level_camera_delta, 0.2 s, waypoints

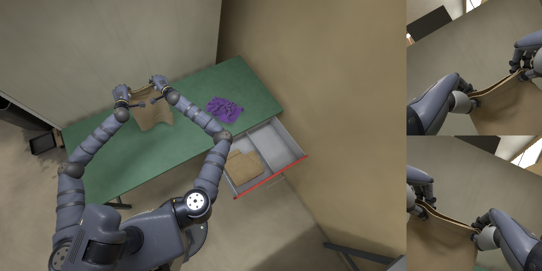R -275 867 664, -53 77 37, -29 -57 77, 0, tips 15 45 122, 22 59 127, 4 57 126, -13 49 122, -28 52 109. L -393 855 610, -5 81 58, 29 57 -77, 0, tips 15 -37 126, 21 -52 126, 3 -51 127, -13 -47 121, -28 -49 109. Base. Camera 2183, 1 92 38, 100 -1 0

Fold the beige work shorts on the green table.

R500499499501500500500t506534478i498473487m501487493r500500500l500500500 L501499499501500499500t507452471i497526487m502515491r500499500l500499500 B501500500
